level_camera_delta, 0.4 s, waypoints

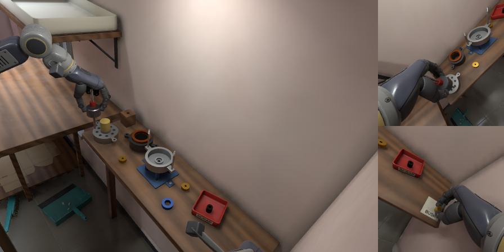R 191 548 218, 0 100 0, 71 0 70, 9, tips 15 34 124, 24 58 125, 6 59 125, -10 40 61, -21 40 55. L -245 434 634, 0 100 0, -87 0 -50, 37, tips 15 -21 124, 23 -72 125, 6 -72 126, -10 -42 56, -22 -42 51. Base. Camera 587, 9 59 81, 99 -16 0

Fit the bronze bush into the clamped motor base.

R490410510500500500491t502517494i498491497m500493497r500500497l500501497 L499498501500499500485t502472492i499516496m500514496r500500500l500500500 B500500500
